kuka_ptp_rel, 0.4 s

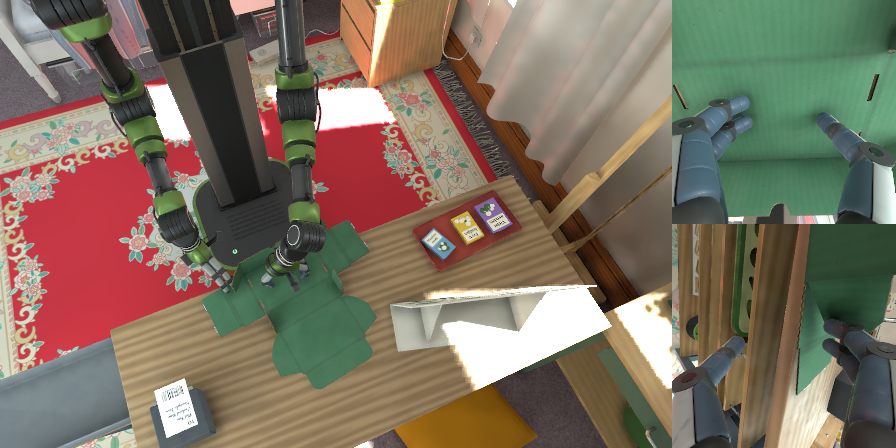R joints 0 -11 91 3 -71 -23, 488 -175 853, 70 28 -65, 60 24 76, 85, tips 0 -52 146, 12 49 146, -12 50 147. L joints -18 21 61 39 -71 98, 558 -7 879, 1 1 -100, 0 -100 -1, 70, tips 0 43 145, 12 -45 146, -12 -42 146. Torso joints 775. Base. Camera 1016 -72 2198, -38 18 -91, 39 92 1

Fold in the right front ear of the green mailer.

R: PTP_REL {A1 0.02, A2 0.14, A3 -0.03, A4 -0.09, A5 -0.29, A6 -0.19}
R: GRIP(86.2)
R: SET_index({index_x 0.0, index_y 1.3, index_z 0.4})
L: GRIP(78.8)
